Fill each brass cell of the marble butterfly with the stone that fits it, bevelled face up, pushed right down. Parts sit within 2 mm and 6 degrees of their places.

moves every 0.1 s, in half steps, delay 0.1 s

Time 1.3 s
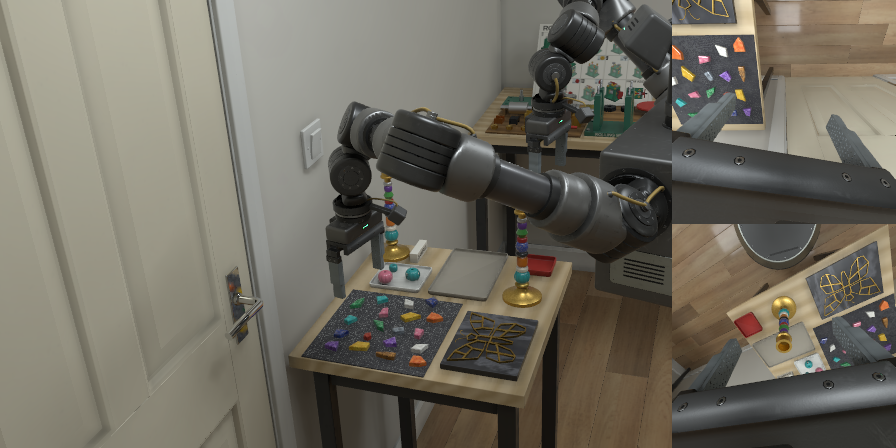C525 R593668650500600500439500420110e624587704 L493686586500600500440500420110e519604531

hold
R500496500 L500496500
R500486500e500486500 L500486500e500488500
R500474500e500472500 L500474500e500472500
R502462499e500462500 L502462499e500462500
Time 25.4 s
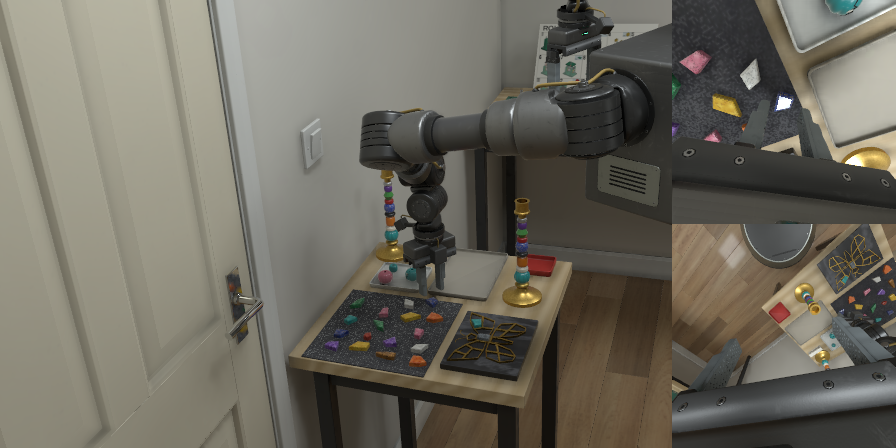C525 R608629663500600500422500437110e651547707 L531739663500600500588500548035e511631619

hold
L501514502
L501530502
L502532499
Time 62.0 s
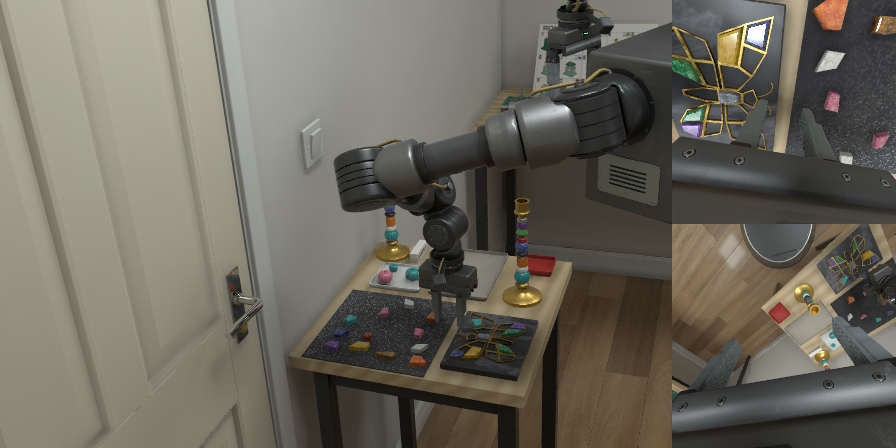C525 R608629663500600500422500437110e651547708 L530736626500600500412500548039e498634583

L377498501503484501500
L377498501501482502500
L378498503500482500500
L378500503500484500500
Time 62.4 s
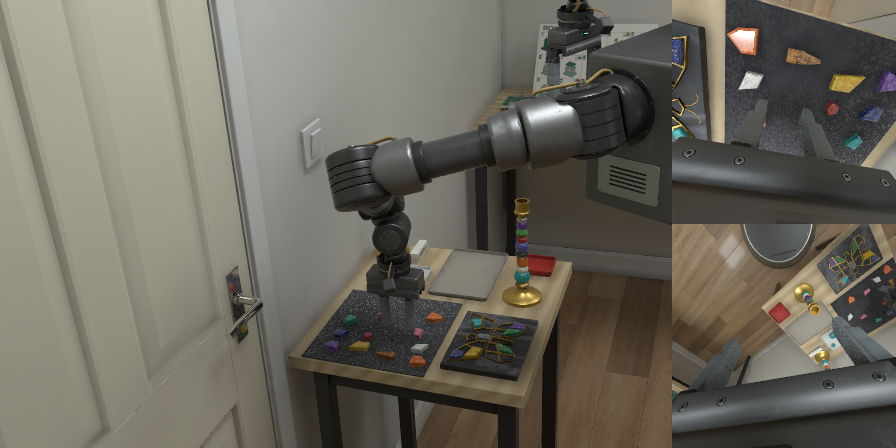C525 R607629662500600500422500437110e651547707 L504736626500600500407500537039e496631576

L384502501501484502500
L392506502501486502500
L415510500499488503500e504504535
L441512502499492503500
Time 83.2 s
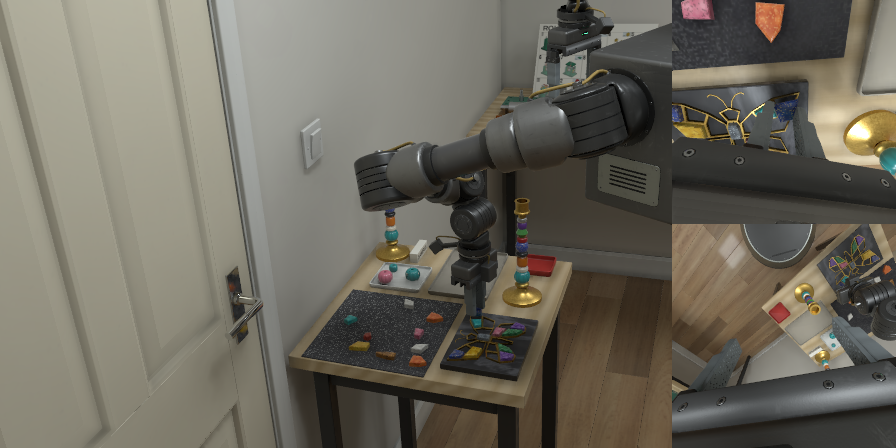C525 R607629663500600500422500437110e651547707 L552739638500600500565500576025e508645605

L500506500
L500512500
L498514501
L498512501
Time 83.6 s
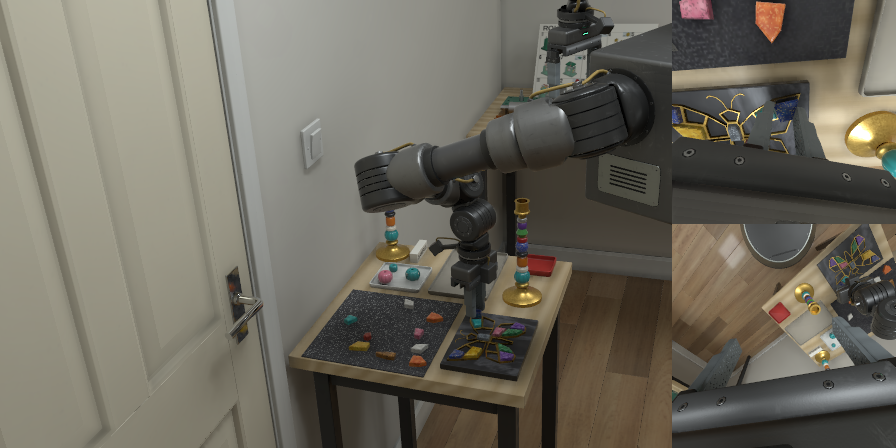C525 R608629663500600500422500437110e651547707 L552740639500600500565500576025e508647605

hold
hold
L500502500500500500510
L500502500500498500506
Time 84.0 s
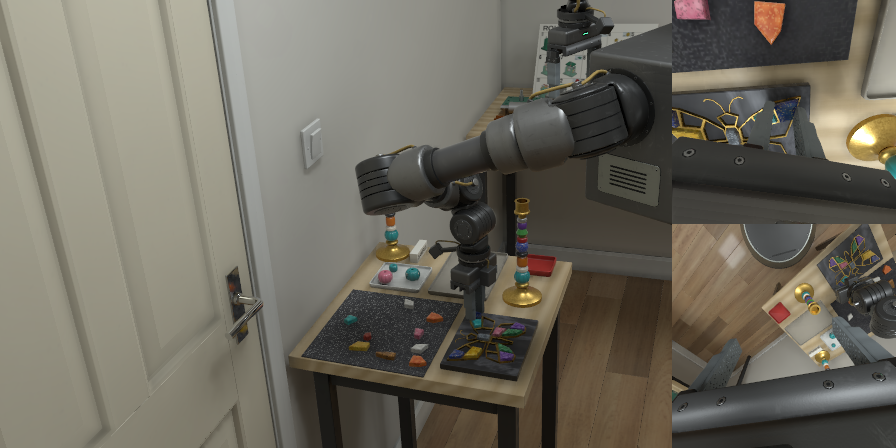C525 R608629663500600500422500437110e651547707 L552741639500600500565500576025e508647605

hold
hold
hold
L500494500
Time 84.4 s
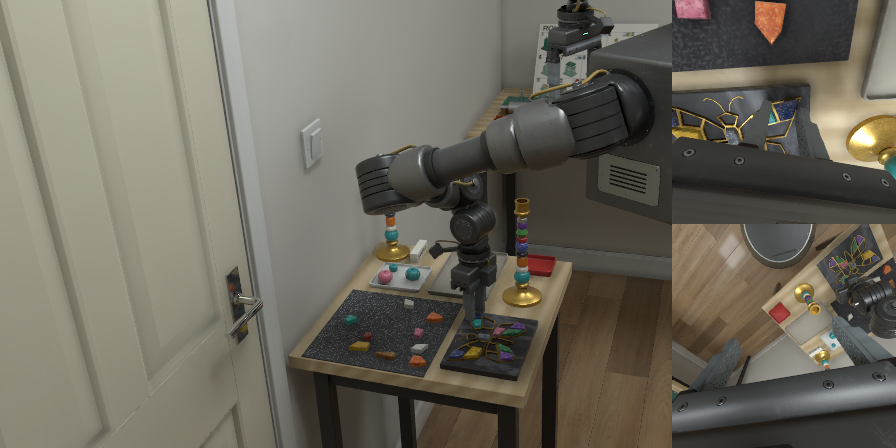C525 R608629663500600500422500437110e651547707 L552741639500600500565500576031e508647605

L499486496500502500500
L492488488
L485494480
L486504484
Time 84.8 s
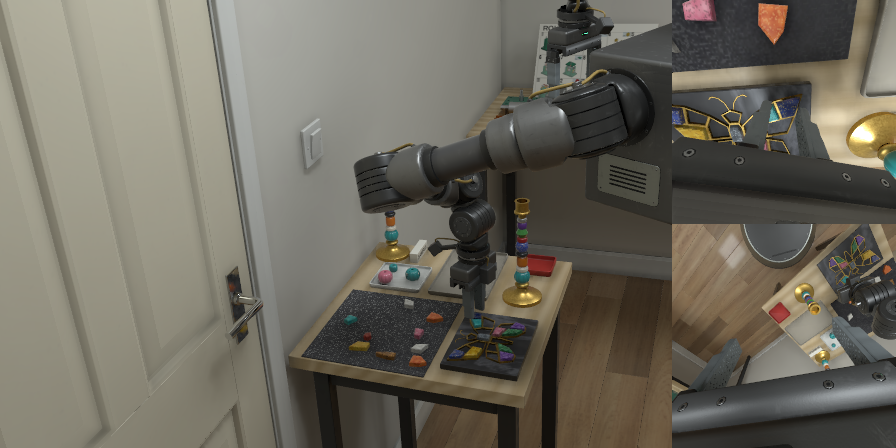C525 R608629663500600500422500437110e651547707 L550739636500600500565500576031e507646602

L492510490
L497512497
L500512500
hold
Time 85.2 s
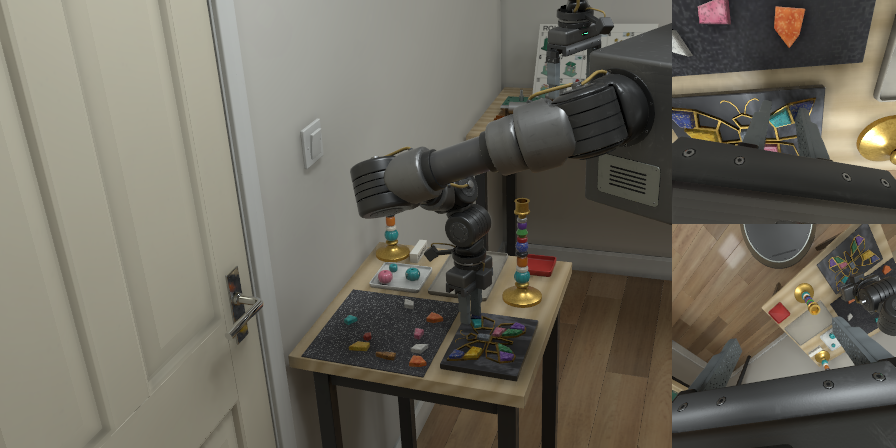C525 R607629663500600500422500437110e651547707 L549741635500600500565500576030e506647600

hold
hold
L502506499500500500500
hold
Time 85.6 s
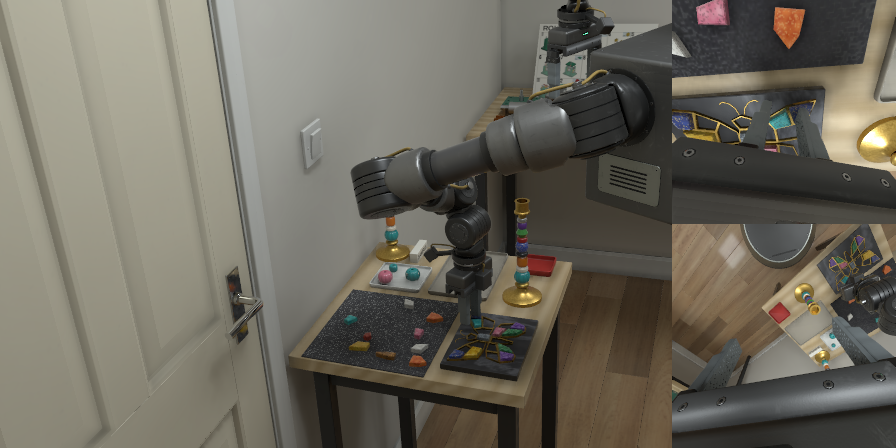C525 R608629662500600500422500437110e651547707 L549741635500600500565500576030e506647600

L502504499
L502490499
L497478499
L480476497500496500500
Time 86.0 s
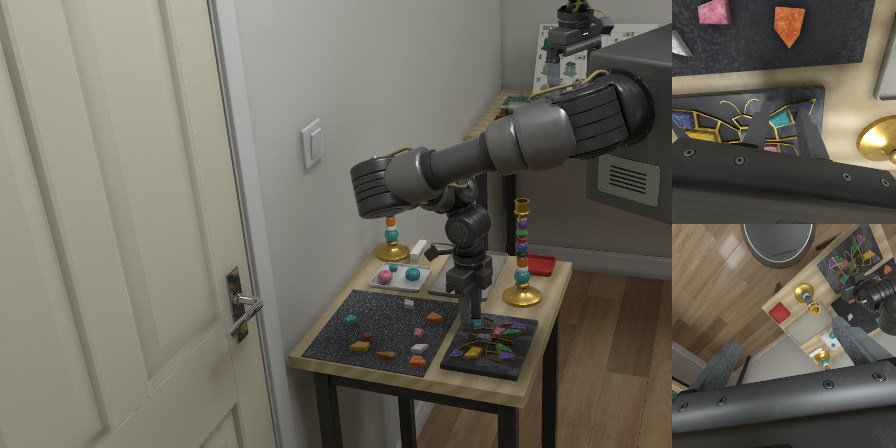C525 R608629663500600500422500437110e651547707 L549739635500600500565500576031e506645600

L457482492500490500500
L427490485500484500500
L400494480500478500500
L382498478500474500500
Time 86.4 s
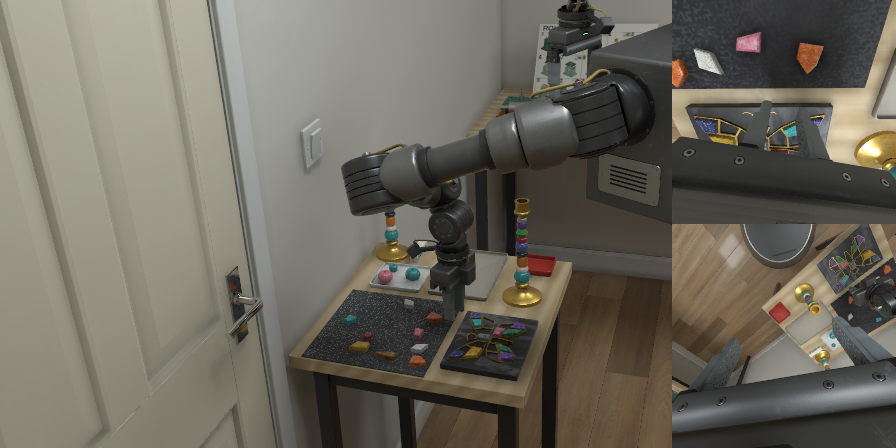C525 R608629663500600500422500438110e651547707 L531737632500600500554500584031e501641589

L376498478500472500500e479468433
L376498478500472500500
L378498477501472502500
L380502478501472502500
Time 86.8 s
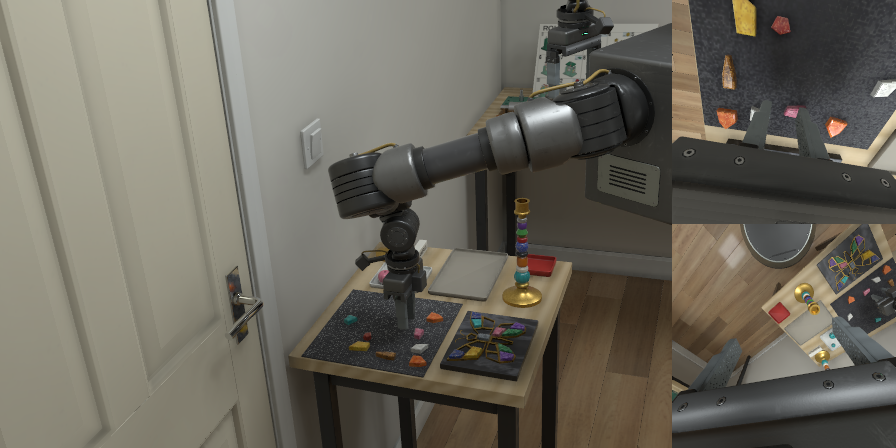C525 R608629663500600500422500437110e651547707 L508736628500600500538500592031e497635577

L393506480500476500500
L421510485500482500500
L448512491501488502500
L473508495501494502500
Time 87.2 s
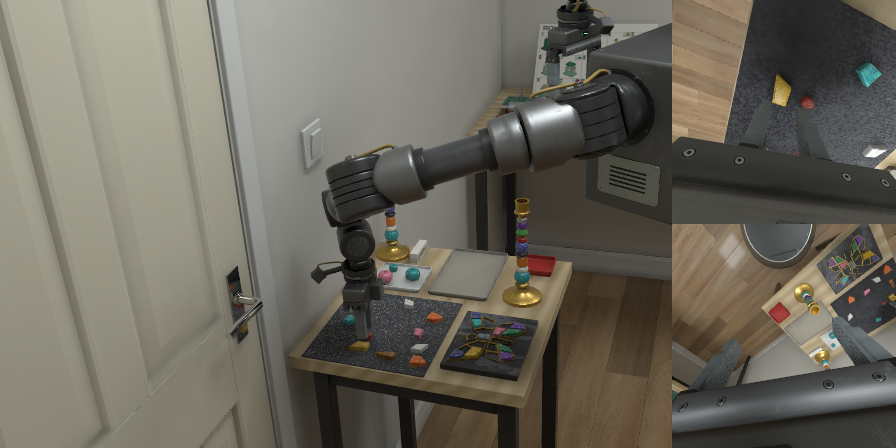C525 R607629663500600500422500437110e651547707 L490738624500600500525500597031e497635574

hold
hold
hold
L500514500
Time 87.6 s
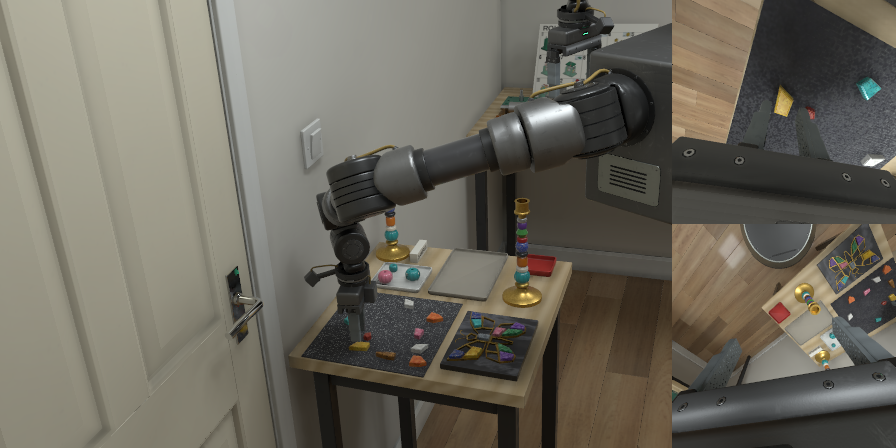C525 R608629663500600500422500437110e651547707 L489739624500600500524500597031e497635574

L501528502
L503532501
L501524502
L500512500
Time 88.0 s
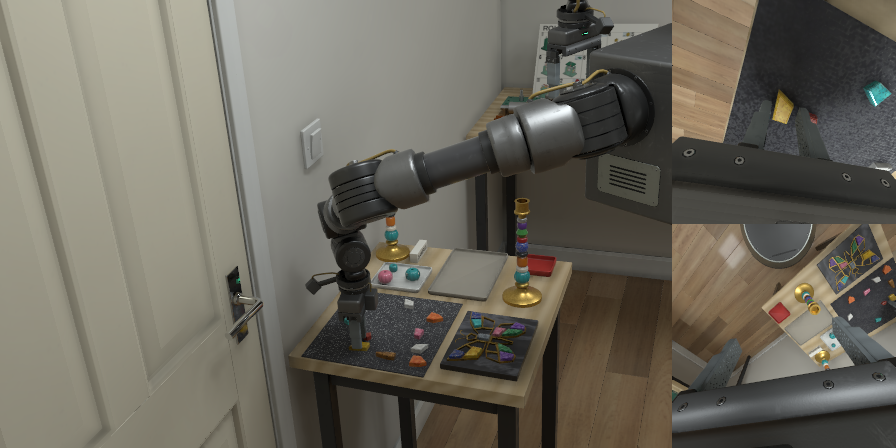C525 R607629663500600500422500437110e651547707 L489744624500600500524500597031e498638576

hold
hold
L500500500500500500484
hold
hold
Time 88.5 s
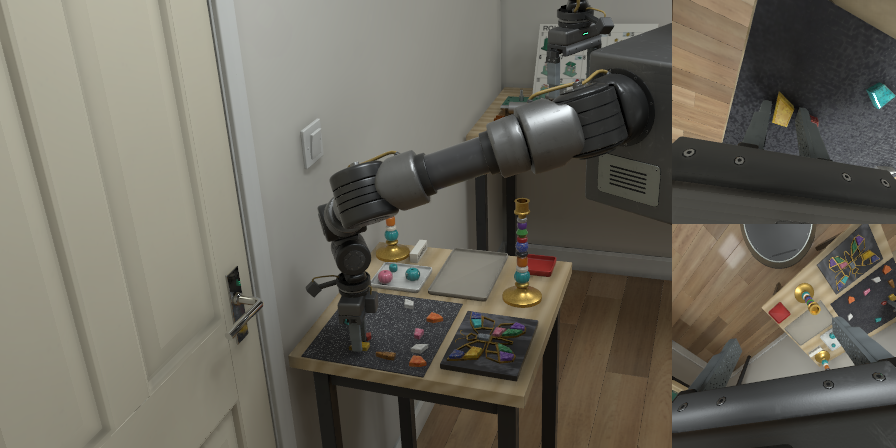C525 R608629663500600500422500437110e651547707 L489745624500600500524500597027e498639576

L502500499
hold
hold
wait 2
L500484500
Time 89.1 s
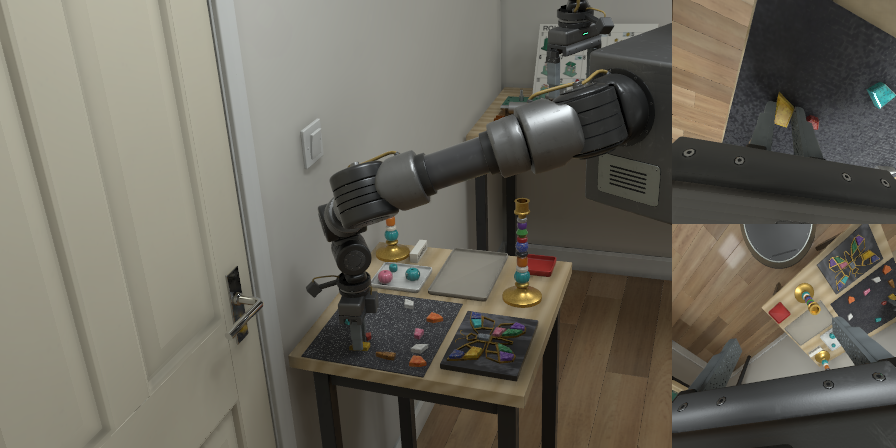C525 R608629663500600500422500437110e651547707 L489745624500600500524500597021e498639576

L504466499500502500500
L520458502500512500500
L540462505500524500500e493472498
L569474510498542501500
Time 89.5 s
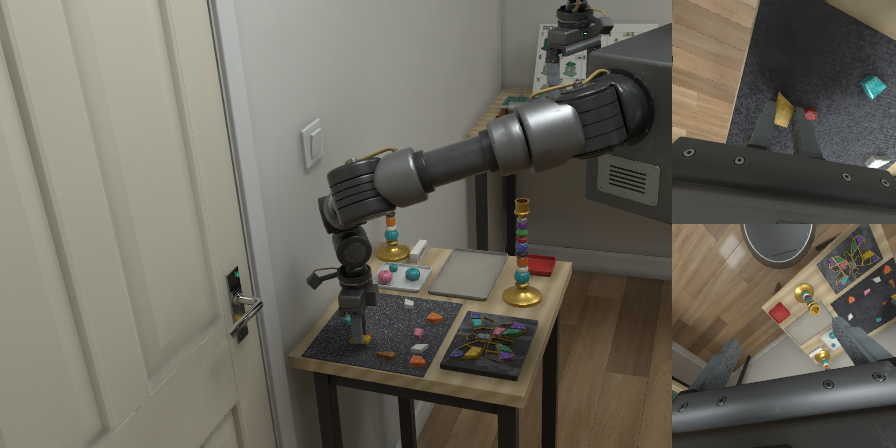C525 R607629663500600500422500437110e651547707 L492738624500600501530500595021e497634574

L594484514498558501500
L610492517499568498500
L616496517499572498500
L618498516499572498500
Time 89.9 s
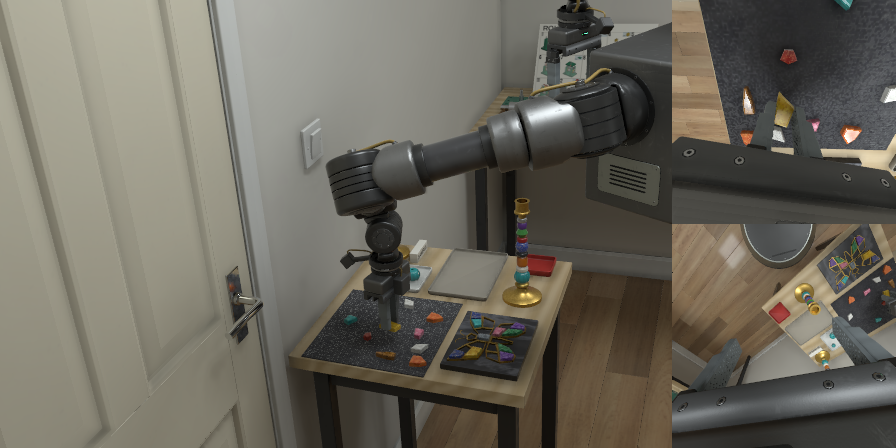C525 R608629663500600500422500438110e651547708 L512735627499600500567500574021e497634579

L620500515499574498500
L620500515500574500500
L618502516500574500500e525518584
L613506515499570498500
